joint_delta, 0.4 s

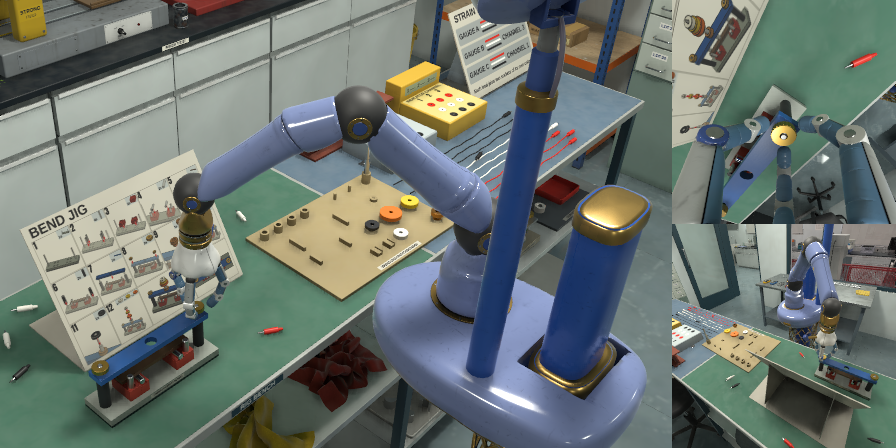R joints -46 41 -3 87 4 51 -143, 445 370 125, 1 3 -100, -100 -7 -1, 39, tips 0 -27 146, 24 14 146, -24 14 146. Torso joints 596. Base. Camera -542 1180 1218, 51 -63 -58, -75 -66 5

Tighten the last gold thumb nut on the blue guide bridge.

R499502500499500499501492t500504500i496498500m503498500
